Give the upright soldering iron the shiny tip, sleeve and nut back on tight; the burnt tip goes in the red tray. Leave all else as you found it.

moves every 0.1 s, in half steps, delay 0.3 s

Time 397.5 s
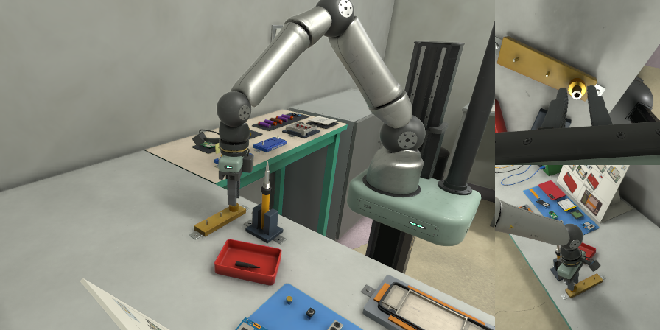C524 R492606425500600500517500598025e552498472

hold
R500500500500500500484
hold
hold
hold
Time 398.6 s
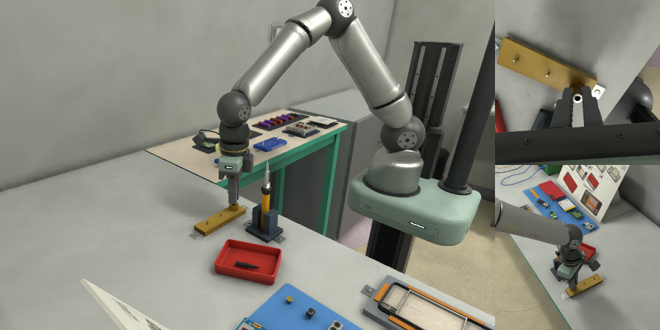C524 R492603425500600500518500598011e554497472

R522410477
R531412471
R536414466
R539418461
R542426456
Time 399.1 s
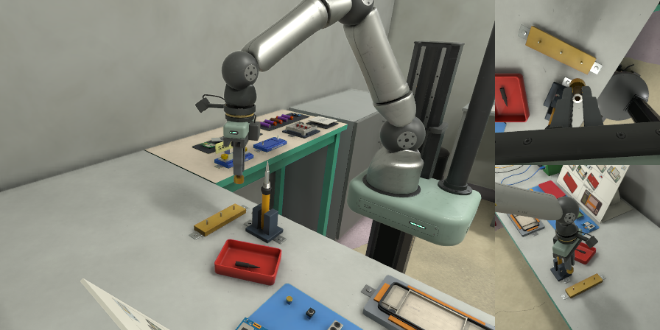C524 R496582421500600500518500598011e563491471

R544440456
R542458458
R531484471
R515508485
R505512495
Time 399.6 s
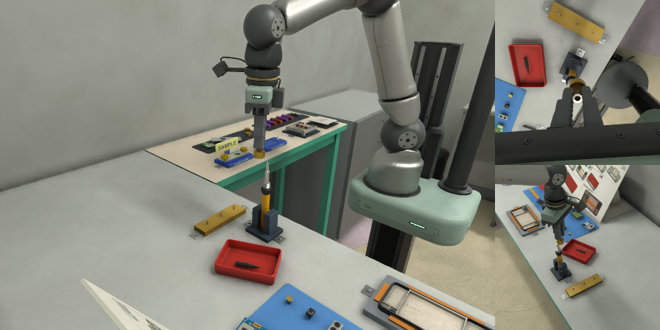C524 R508562409500600500517500598011e575485467

hold
hold
hold
R500508500
R500518500
R500526500e487504507
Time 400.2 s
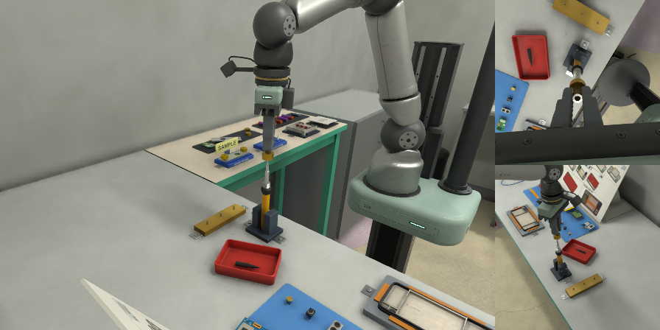C524 R511562406500600500517500598011e577484465

R500532500
R498534500
R502532500
R500530500
R500530500
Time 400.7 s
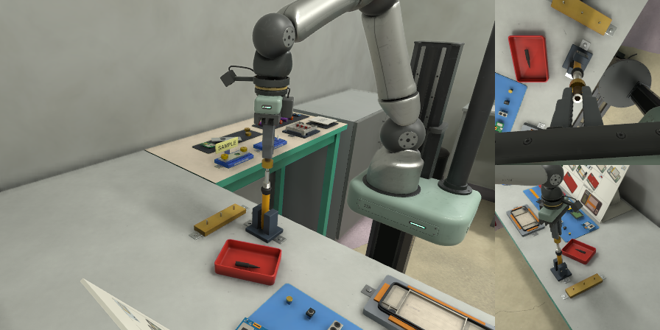C524 R511568406500600500518500598011e574485466

R500526500
R500520500
R500514500
hold
hold
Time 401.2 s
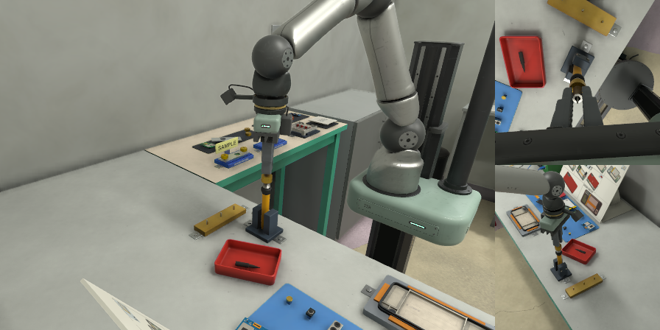C524 R511576406500600500517500598011e571486466

hold
R500498500500500500521
hold
R500500500
hold
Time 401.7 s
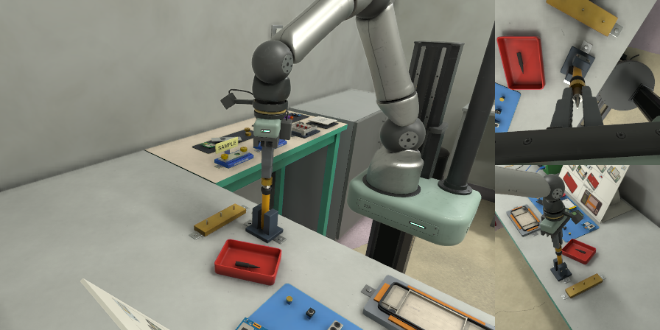C524 R511578406500600500518500598014e571487466

R500504500500496500500
R500512500500488500500
R500518500500482500500
R500518500500482500500
R500514500500464500500
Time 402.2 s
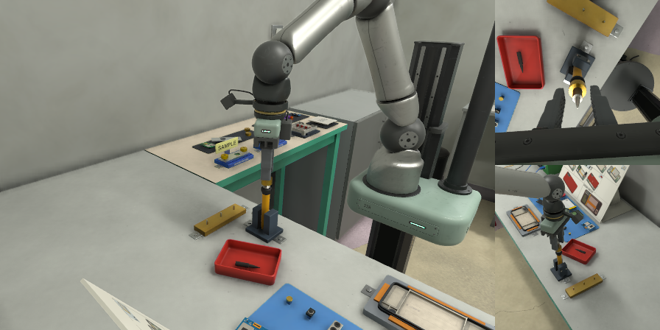C524 R511578406500600500515500599032e571487466

R500508500500430500500
R500506502500408500500
R500504500500402498500
R500502500500424498500e475516528
R500500500498464500500
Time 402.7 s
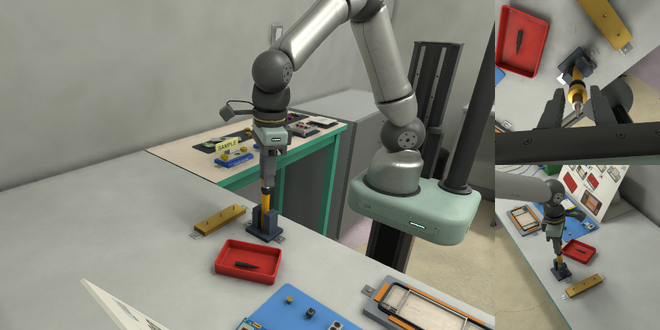C524 R511582406500600500472499596032e567488468

hold
hold
hold
R500500500500502500467
hold
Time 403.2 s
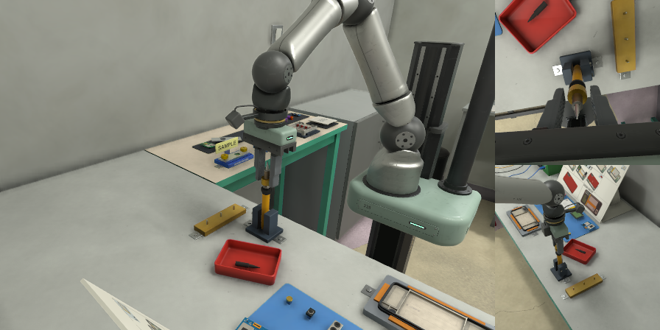C524 R511582406500600500433500574032e564491473

hold
hold
R500502500500516500500
R500504500500546500500
R500504500502574500500
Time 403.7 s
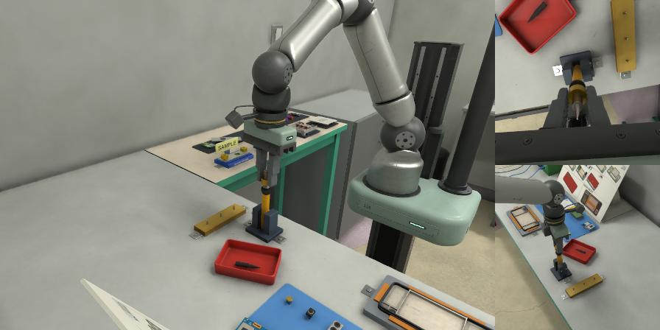C524 R511582406500600500434500575022e564491472

R500504500500594500500
R500504500500606500500
R500504500500610500500
R500504500500610500500
R500504500500610500500
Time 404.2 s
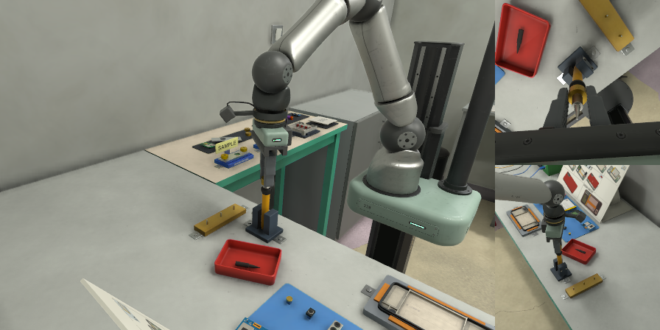C524 R511583406500600500489500599022e567489469

R500504500500610500500
R500504500500610500500
R500504500500610500500e506498489
R500504500500610500500
R500504500500610500500
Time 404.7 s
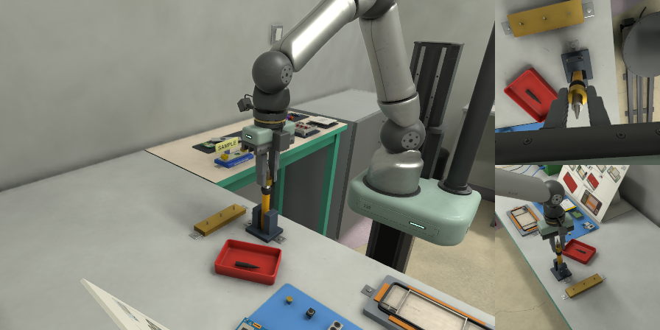C524 R511583406500600500586500551022e573486462

R500504500500610500500
R500504500500610500500
R500504500500610500500
R500504500500610500500
R500504500500610500500
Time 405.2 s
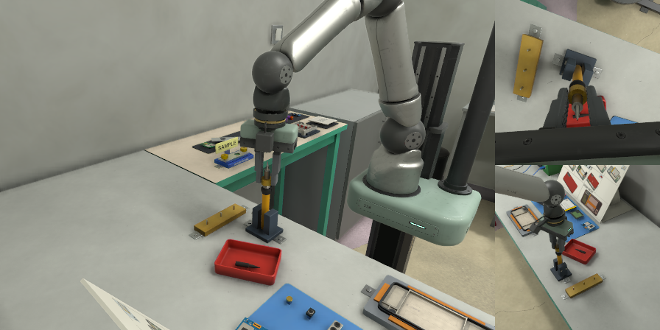C524 R511583406500600500592500460022e574486459

R500504500500610500500
R500504500500610500500
R500504500500610500500
R500504500500610500500
R500504500500610500500
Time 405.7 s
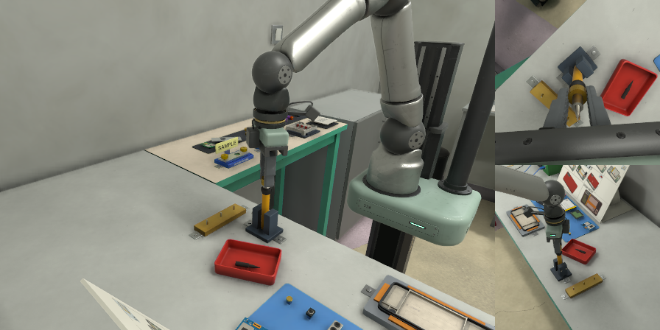C524 R511583406500600500512500401022e577485455

R500504500500610500500e501500494
R500504500500610500500
R500504500500610500500
R500502500500610500500
R500502500500610500500
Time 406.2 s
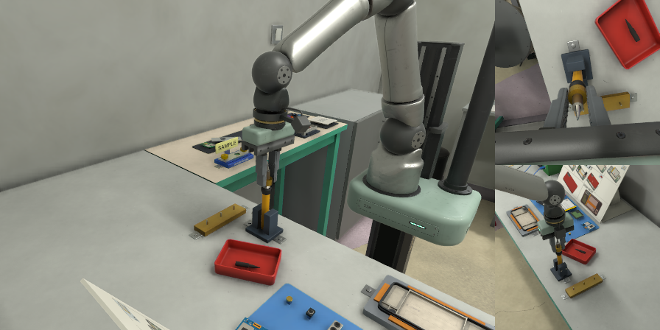C524 R511583406500600500420500440022e579485452

R500502500500610500500
R500502500500608500500
R500502500500590500500
R500502500500560500500
R500502500500540500500
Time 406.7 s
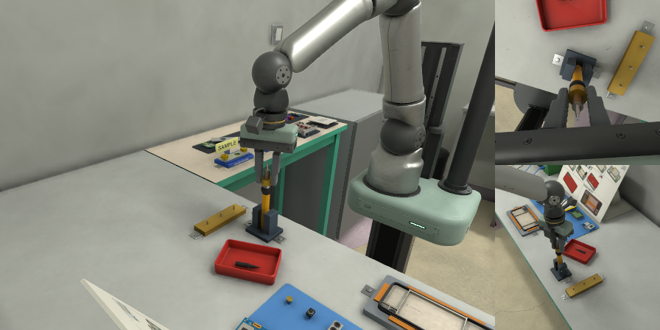C524 R511583406500600500408500540022e581485449

R500504500500532500500
R500504500500528500500e510502480
R500502500500518500500
hold
hold
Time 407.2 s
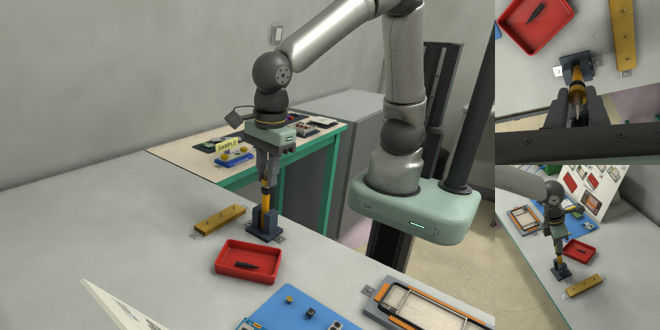C524 R511583406500600500438500579022e582485448

R500502500500500500510
hold
hold
R500500500500498500500
R500500500500494500500
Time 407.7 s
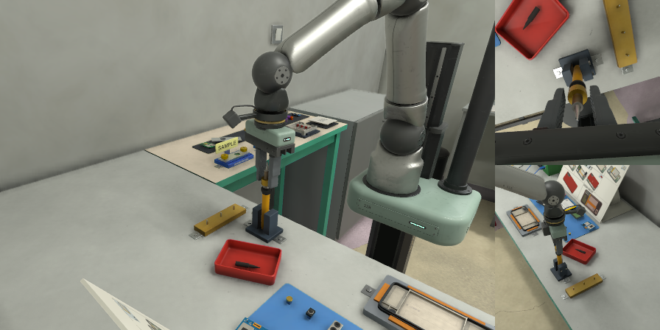C524 R511583406500600500443500582032e583485445

R500500500500468500500
R500500500500440500500
R498500500500416500500
R498500500500398500500
R500500500500392500500
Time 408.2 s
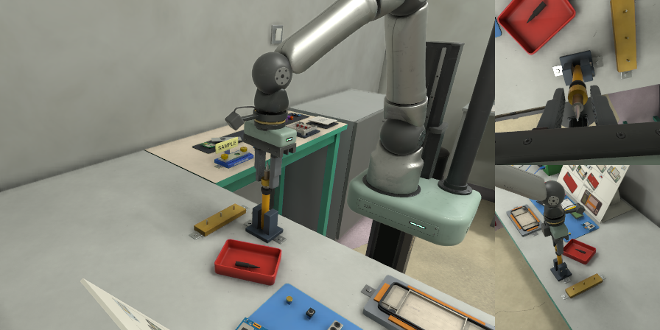C524 R511583406500600500430500571032e583485446

R502500500500392500500
R500500500500392500500
R500500500500390500500
R500500500500390500500
R500500500500392500500
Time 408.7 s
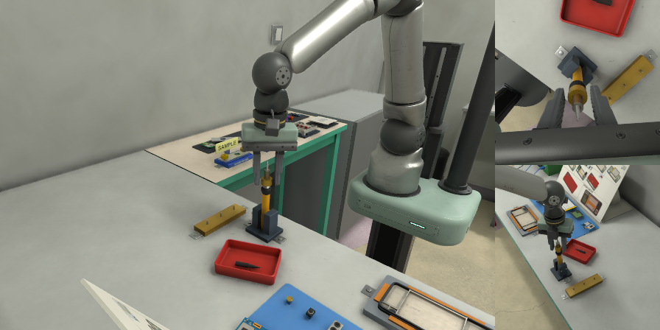C524 R511583406500600500402500482032e581485448

R500500500500392500500
R500500500500392500500
R500500500500392500500
R500500500500392500500
R500500500500390500500
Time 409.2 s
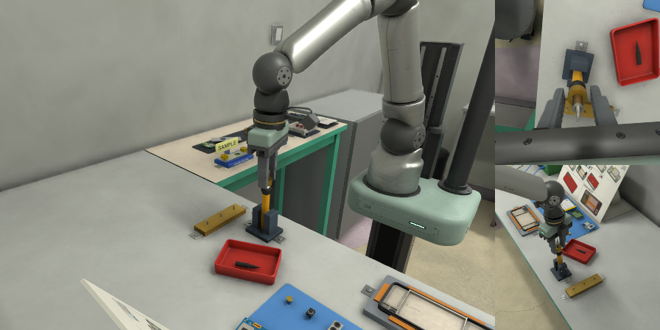C524 R511583406500600500467500406032e580485451

R500500500502390500500
R500500500502392500500
R500500500500392498500
R500500500500392498500
R500500500500390500500
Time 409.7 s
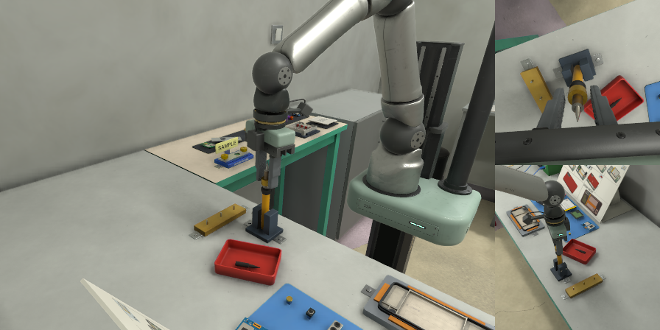C524 R511583406500600500572500431032e578485453

R500500500500390500500
R500502500500392500500
R500502500500392500500e488502519
R500500500500392500500
R498498500500392500500
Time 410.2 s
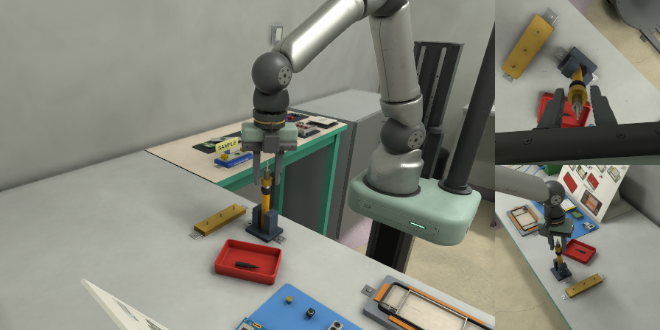C524 R511583406500600500598500518032e576485456

R500500500500392500500
R500500500500392500500
R500500500500390500500
R502500500500390498500
R500500500500394498500
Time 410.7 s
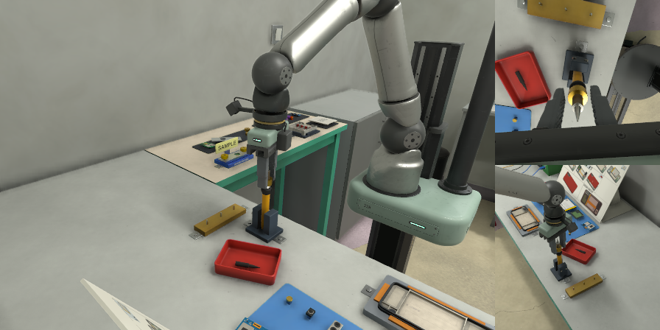C524 R511583406500600500525500597032e573486461

R500500500498408500500
R500500500500426500500e481508526
R500500500500458500500
hold
hold
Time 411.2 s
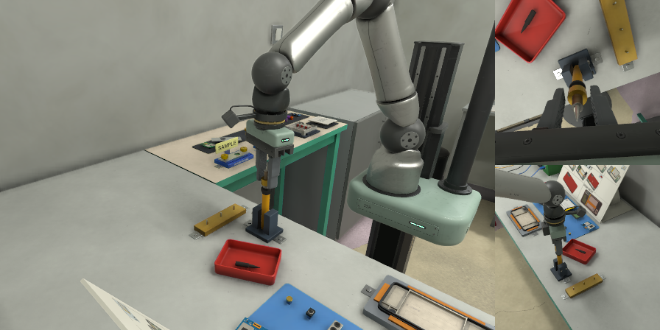C524 R511583406500600500443500582032e570487464

R500500500500500500467
hold
hold
hold
R500500500500506500500
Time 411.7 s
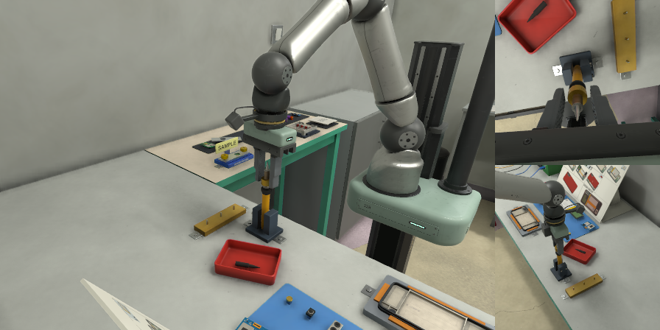C524 R511583406500600500433500574022e568488467

R500500500500532500500
R500500500500560500500
R500500500500584500500
R500500500500602500500
R500502500500608500500
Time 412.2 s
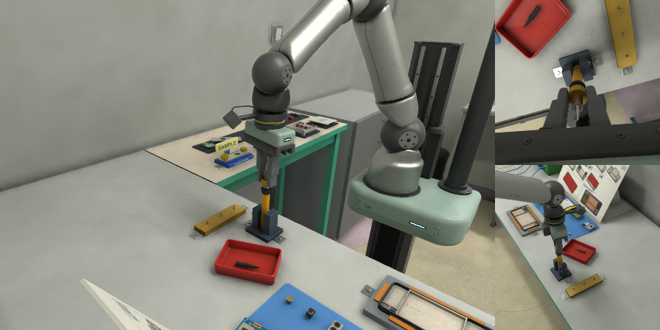C524 R511583406500600500447500585022e569488466

R500502500500608500500
R500502500500608500500
R500502500500610500500
R500502500500608500500
R500502500500608500500
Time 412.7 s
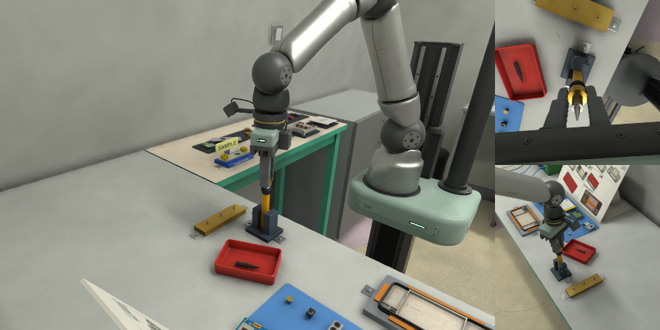C524 R511583406500600500550500587022e573486460

R500502500500610500500
R500502500500610500500e503500493
R500502500500608500500
R500502500500608500500
R500502500500608500500
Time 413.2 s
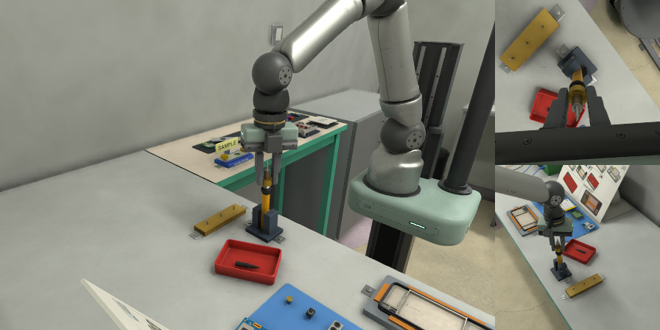C524 R511583406500600500599500511022e575485457

R500502500500608500500
R500502500500610500500
R500502500500610500500
R500502500500608500500
R500502500500608500500
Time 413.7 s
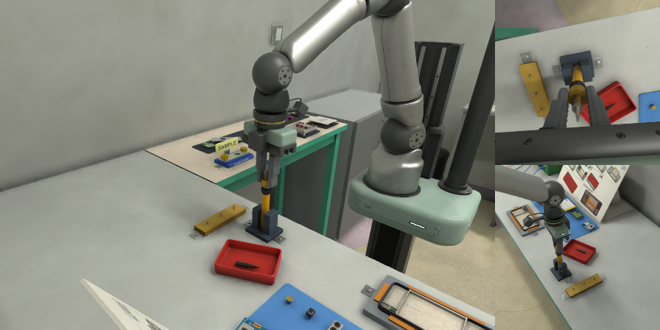C524 R511583406500600500560500420022e577485455

R500502500500608500500
R500502500500610500500
R500502500500610500500
R500502500500608500500
R500502500500608500500
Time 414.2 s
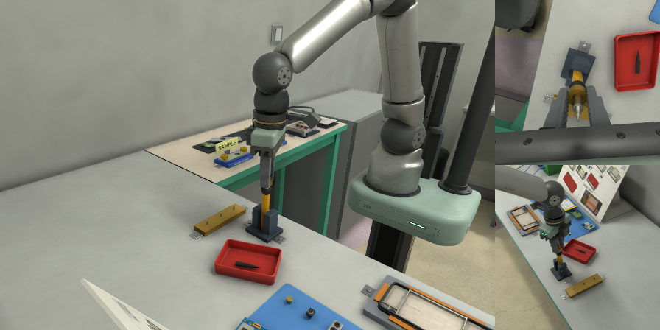C524 R511583406500600500460500408022e579485451

R500502500500608500500
R500502500500608500500
R500502500500610500500
R500502500500610500500e501500496
R500502500500606500500
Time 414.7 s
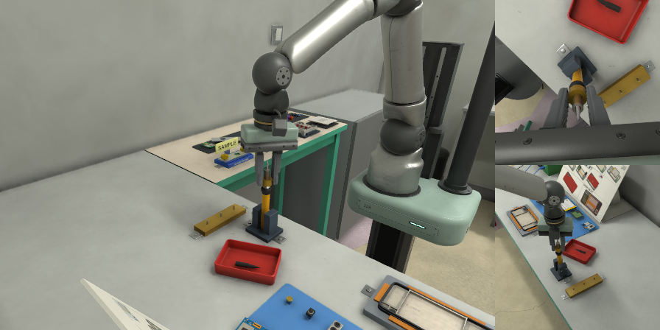C524 R511583406500600500400500498022e582485448

R500502500500592500500
R500502500500574500500
R500502500500542500500
R500502500500514500500
hold
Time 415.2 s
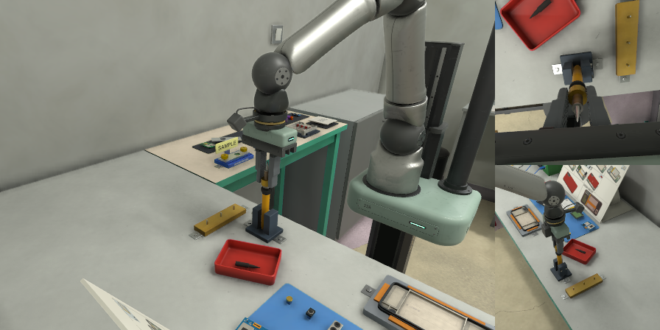C524 R511583406500600500433500574022e582485446

hold
R500502500500498500510
hold
hold
R500500500500500500500
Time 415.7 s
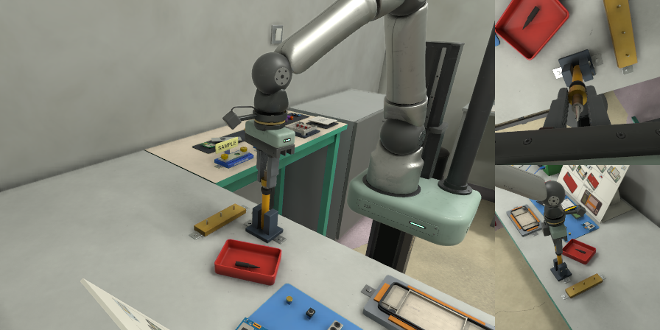C524 R511583406500600500443500582022e583485445

R500500500500496500500
R500500500500470500500
R500500500500438500500
R500500500500414500500
R500500500500400500500
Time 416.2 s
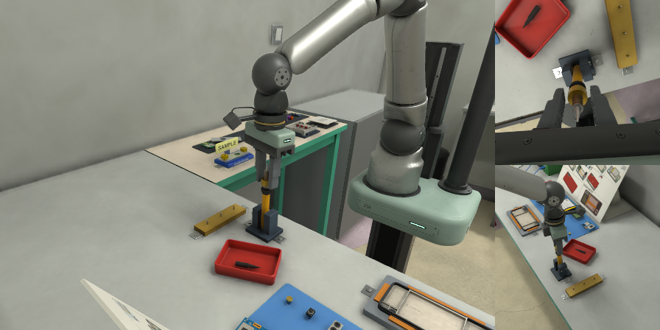C524 R511583406500600500439500579032e583485445

R500500500500392500500
R500500500500392500500
R500500500500392500500
R500498500500390500500
R500498500500390498500
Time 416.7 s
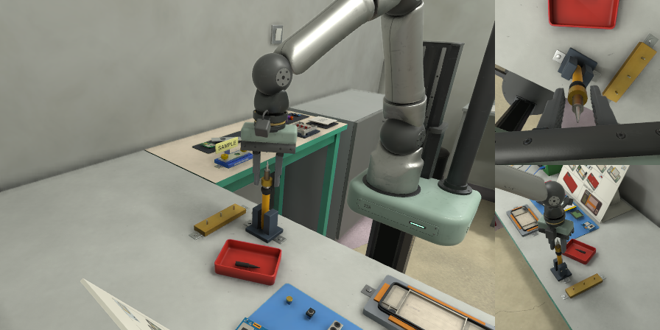C524 R511584406500600500400500492032e581485448

R500500500500392498500
R498502500500392500500
R500500500500392500500
R500500500500392500500
R500500500500392500500
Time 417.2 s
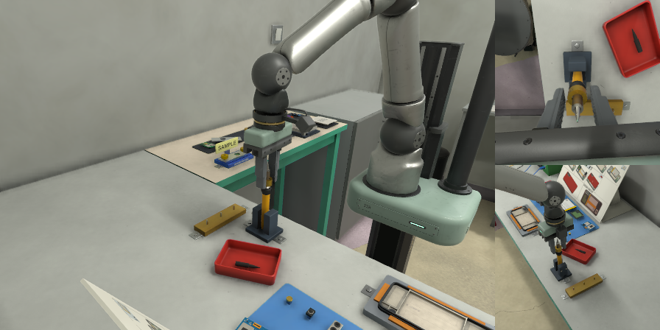C524 R511583406500600500448500415032e580485450

R500500500500390500500
R500500500500390500500
R500500500500392500500
R500500500500392500500
R500500500500392500500
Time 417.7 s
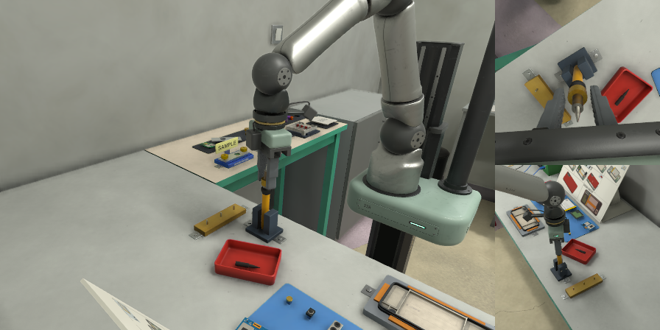C524 R511583406500600500548500412032e578485453

R500500500500392500500
R500500500500390500500
R500500500500390500500
R500500500500392500500
R500500500500392500500
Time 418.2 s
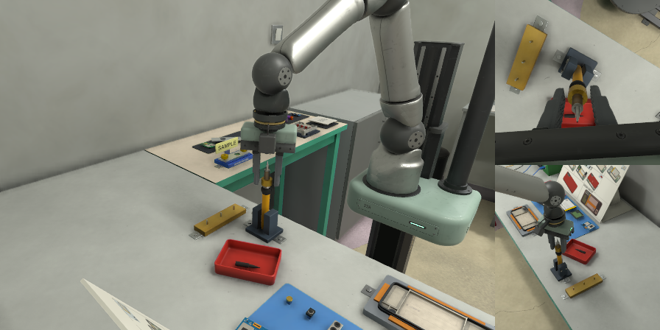C524 R511583406500600500600500497032e576485456

R500500500500392500500e485504517
R500500500500392500500
R500500500500392500500
R500500500500390500500
R500500500500390500500
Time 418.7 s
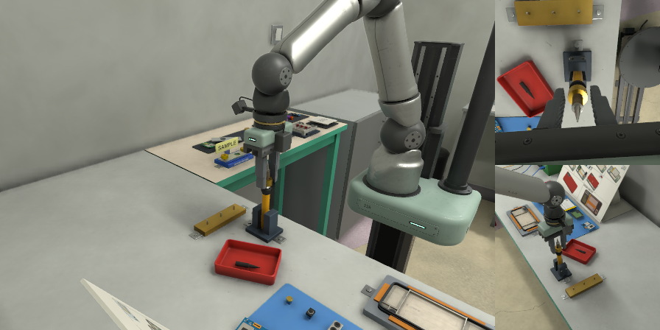C524 R511583406500600500553500585032e573486459

R500500500500394500500
R500500500500408500500
R500502500500426500500e481508524
R500502500500458500500
hold
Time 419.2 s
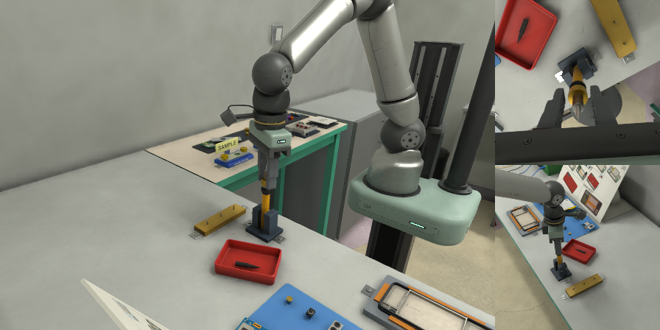C524 R511583406500600500455500589032e570487463

hold
R500500500500500500467
hold
hold
hold
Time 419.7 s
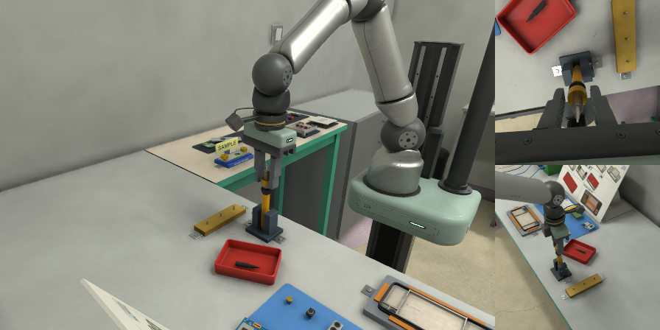C524 R511583406500600500433500574022e568488467

R500500500500506500500
R500500500500532500500
R500500500500560500500
R500500500500584500500
R500500500500602500500
R500500500500608500500
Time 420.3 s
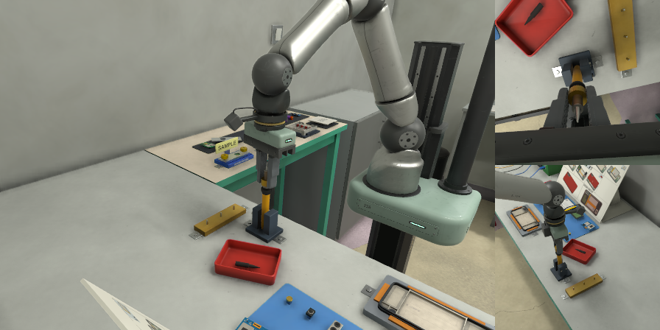C524 R511583406500600500441500581022e568488466

R500500500500608500500
R500500500500608500500
R500500500500608500500
R500500500500610500500
R500500500500610500500
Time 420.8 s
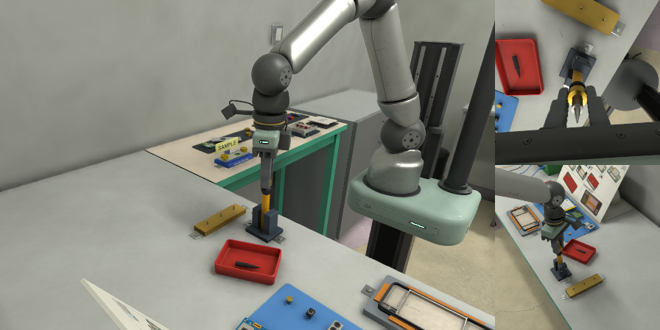C524 R511584406500600500531500595022e572486461

R500500500500608500500
R500500500500608500500
R500500498500608500500
R500500498500610500500
R500500498502610500500e503500493
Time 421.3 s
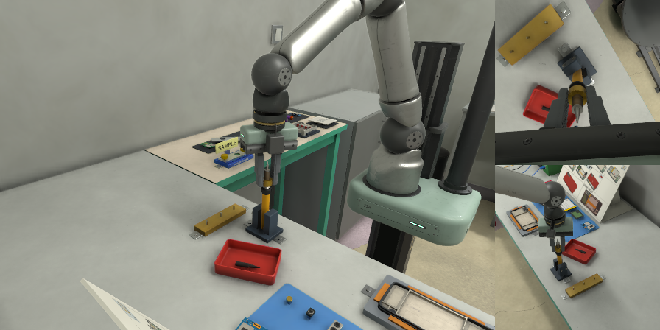C524 R511584406500600500599500511022e576485456

R500500500502608500500
R498500500500608500500
R498500500500608500500
R498500500500608500500
R498500500500610500500
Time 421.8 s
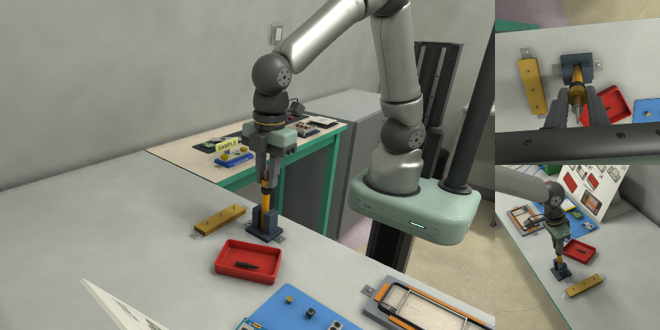C524 R511584406500600500559500420022e577485454

R498500500500610500500
R498500500502608500500
R498500500502608500500
R498500500502610500500
R498500500502610500500
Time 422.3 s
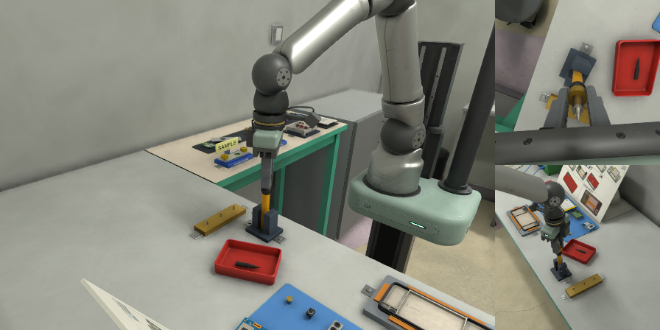C524 R511584406500600500470500405022e579485451

R498500500502608500500
R500500500502608500500
R500500500500608500500
R500500500500608500500e503502495
R500500500500606500500
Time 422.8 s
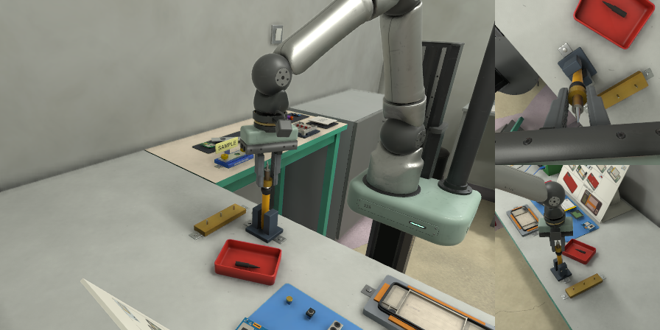C524 R511584406500600500401500488022e581485447

R500500500500594500500
R500500500500576500500
R500500500500542500500
hold
R500500500500502500500
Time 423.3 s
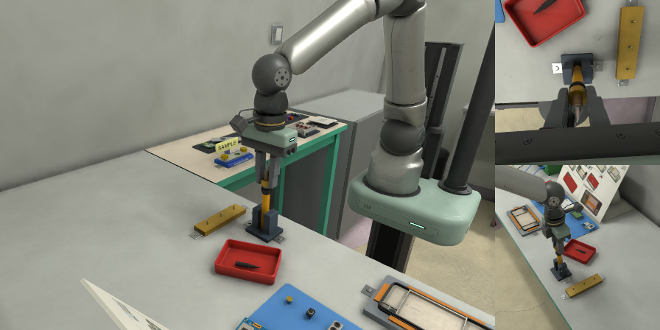C524 R511584406500600500428500570022e582485446

hold
hold
R500500500500500500510
hold
hold
hold
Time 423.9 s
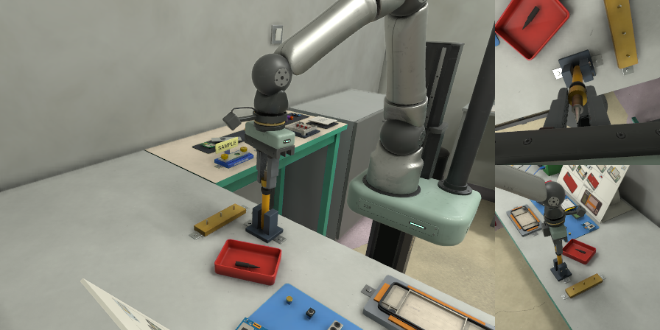C524 R511584406500600500443500582022e583485445

R500500500500494500500
R500500500500470500500
R500500500500440500500
R500500500500414500500
R500500500500398500500
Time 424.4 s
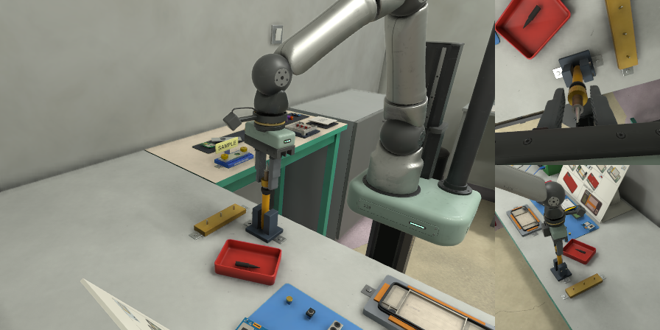C524 R511584406500600500439500579032e583485445

R500500500500392500500
R500500500500392500500
R500500500500392500500
R500498500500392500500
R500498500500390500500
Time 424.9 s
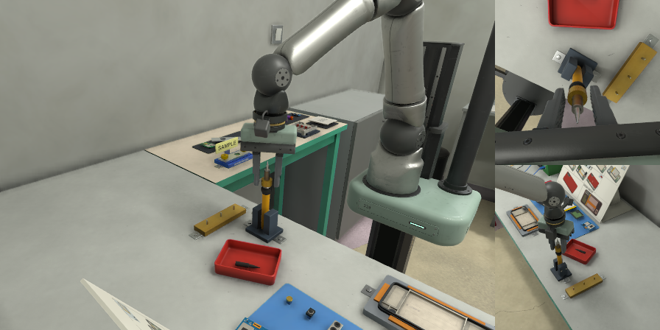C524 R511584406500600500400500492032e581485448

R500500500500390500500
R500500500500392500500
R500500500500392500500
R500500500500392500500
R500500500500392500500
